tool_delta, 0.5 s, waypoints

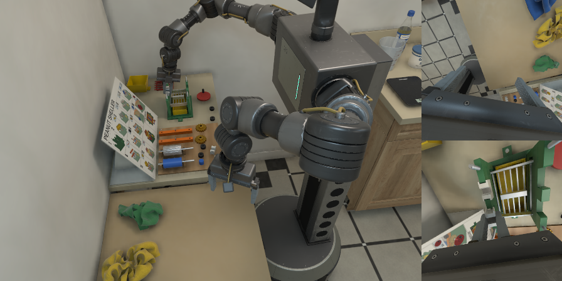R -267 932 1307, -21 98 -1, 97 21 9, 18. L 22 745 545, -1 100 0, -92 0 40, 110. Base. Camera 1059, -4 70 71, 100 6 0

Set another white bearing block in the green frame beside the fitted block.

R499499518479499500482 L500500500 B500500500
